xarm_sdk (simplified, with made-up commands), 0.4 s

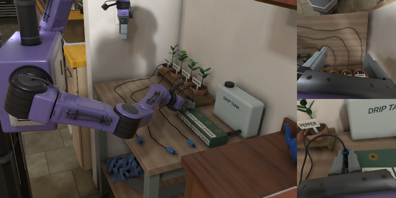R 674 134 70, 84 34 -42, 38 -93 0, 15. L 392 437 314, 0 0 -100, 0 100 0, 94. Base. Camera 271 -1017 696, 16 88 -45, 99 -16 4
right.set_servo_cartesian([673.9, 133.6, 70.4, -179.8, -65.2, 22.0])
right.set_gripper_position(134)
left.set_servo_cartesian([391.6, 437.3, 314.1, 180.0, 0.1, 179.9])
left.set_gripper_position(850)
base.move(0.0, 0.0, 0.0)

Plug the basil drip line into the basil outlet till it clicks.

right.set_servo_cartesian([674.3, 133.6, 71.0, -179.9, -65.3, 22.1])
right.set_gripper_position(288)
left.set_servo_cartesian([391.6, 437.2, 313.8, 180.0, 0.1, 179.9])
base.move(0.1, 0.0, 0.0)
